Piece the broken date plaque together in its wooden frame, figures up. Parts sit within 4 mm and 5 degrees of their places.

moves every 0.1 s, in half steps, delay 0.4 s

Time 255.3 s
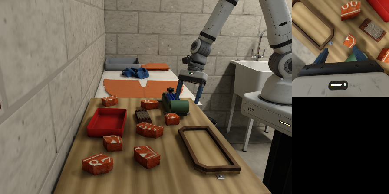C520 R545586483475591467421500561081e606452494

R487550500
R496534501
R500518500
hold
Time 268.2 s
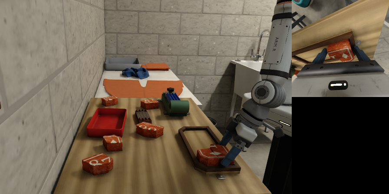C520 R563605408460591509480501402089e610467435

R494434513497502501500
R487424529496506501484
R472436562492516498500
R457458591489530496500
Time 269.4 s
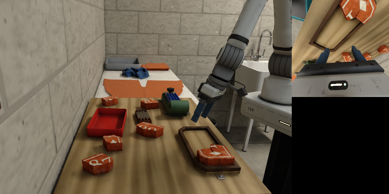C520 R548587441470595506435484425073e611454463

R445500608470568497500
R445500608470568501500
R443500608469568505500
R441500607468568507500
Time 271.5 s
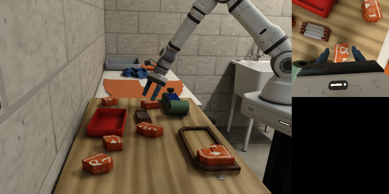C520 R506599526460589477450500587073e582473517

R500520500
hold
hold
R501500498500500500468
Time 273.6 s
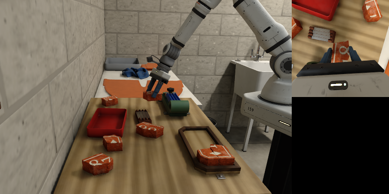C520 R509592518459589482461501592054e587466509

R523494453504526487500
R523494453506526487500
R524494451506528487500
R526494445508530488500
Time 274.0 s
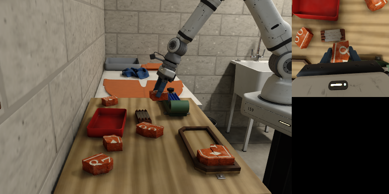C520 R515587504464593492484503599054e593460498

R531496436512534489500
R532498430513538492500
R535498421516544497500
R538498413518548502500
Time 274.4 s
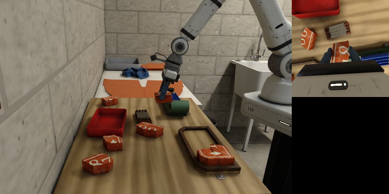C520 R520586494472596502503499600054e595458490

R540496406518550508500
R540496399516552516500
R542498394511556524500
R544500388506560527500
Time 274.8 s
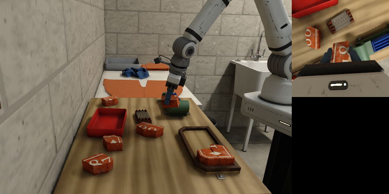C520 R526586479481597517530489595054e597458479

R544504386500562527500
R544510388497560524500
R543520398497552518500
R538526413496544511500
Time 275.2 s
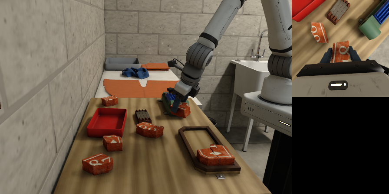C520 R535585457481591536564484575054e599460463

R524530443496530505500
R513528471497516501500
R505518491498506499500
hold
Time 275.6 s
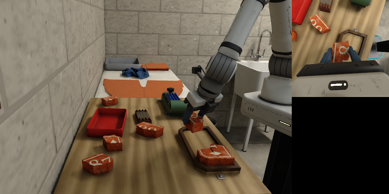C520 R544588434482588544591497542054e600465447

hold
hold
hold
hold
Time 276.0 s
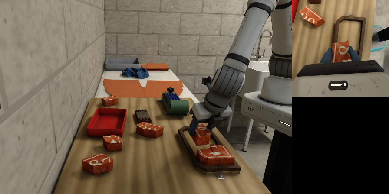C520 R547593425487588545596500528054e599470440

R500498500
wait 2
R501502498
R503508499
R503516499
R503522499
R503526499
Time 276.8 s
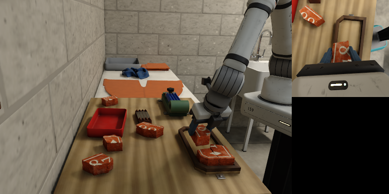C520 R547593425487588545596500528054e599470440

R504526499
R506526500
R504524499
R499518497
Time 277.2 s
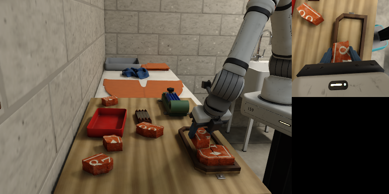C520 R548597425487588545596500528054e597472439

R497514497500500500510
hold
hold
hold
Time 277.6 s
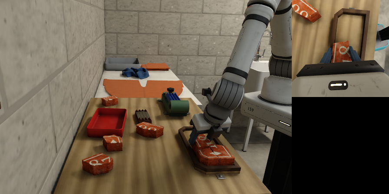C520 R548603425487588545596500528054e595475436

R500500500
hold
hold
R500480500
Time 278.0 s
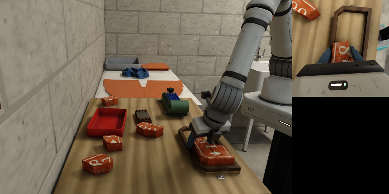C520 R548605425487588545596500528064e594477435

R495462503497500501500
R477450514487494502500
R455452530473488506512
R429468545458478512500
R412486552451468516500
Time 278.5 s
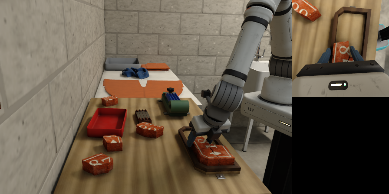C520 R548602424487588545596500528064e595476436

R404496560459462517500
R399498567477464514500
R399500573501468509500
R404504579522470503500
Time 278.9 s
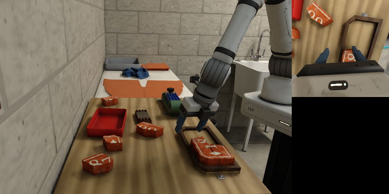C520 R536594431477595522591513538076e597466449

R416510574537476495500
R431514566545484491500
R452520546538492491500
R473522527526496496500
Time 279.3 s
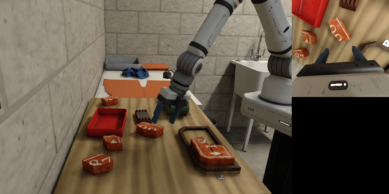C520 R516594446467594504578525558076e590465464

R490514512515498498500
hold
hold
hold
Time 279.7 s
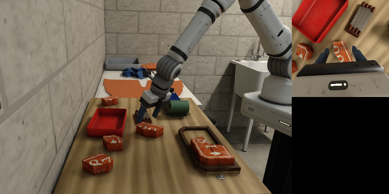C520 R503598459471592526572503570076e580474464

hold
R501518498
R501534498
R501540498
R500534500
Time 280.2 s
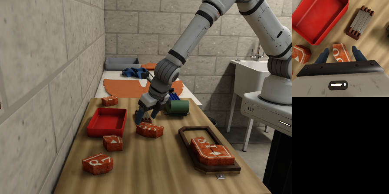C520 R502599460471591529571500570076e578476463

R500520500
hold
hold
R502498501500500500468
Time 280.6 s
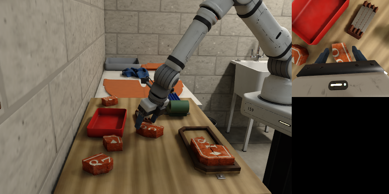C520 R502605459471591530571500570076e575479461

hold
hold
R500500500
hold
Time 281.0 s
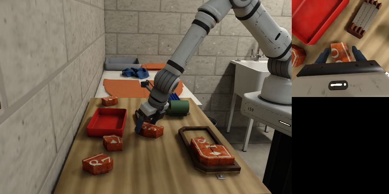C520 R502607459471591530571500570076e574481461

hold
hold
hold
R500482500
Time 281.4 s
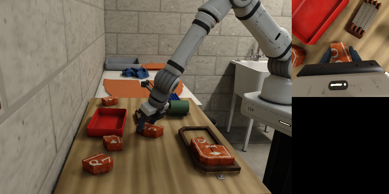C520 R502607459471591530571500570057e574481461

R507460498500502500500
R530440491500514500500
R558432481500528500500
R585442468500544500500
R609460461500556500500
R621478456500562500500
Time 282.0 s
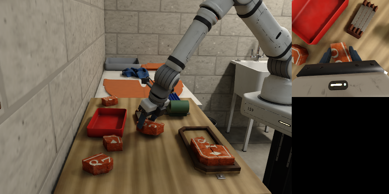C520 R503602459472591530572500569056e576479461

R625490455501564498500
R628496454501564498500
R624498453501562498500
R614500458501556498500
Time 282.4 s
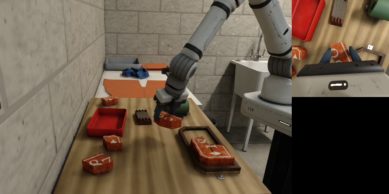C520 R522592452483591537591500541056e587470458

R597504464501550498500
R572508472500534500500
R546510481498520499500
R523506493
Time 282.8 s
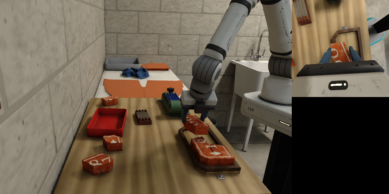C520 R548591442501591541600500497056e595466452

hold
hold
hold
hold
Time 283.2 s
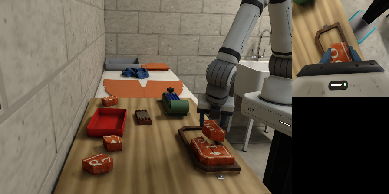C520 R561593437511591540597499476056e599465448

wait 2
R501504498
R501510498
R501516498
R501520498
R499526497
R495528496
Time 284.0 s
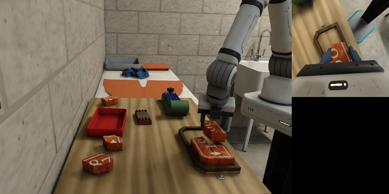C520 R562594437511591540597499475056e599466448

R497526497
R500522500
R503516499
R503514499500500500510
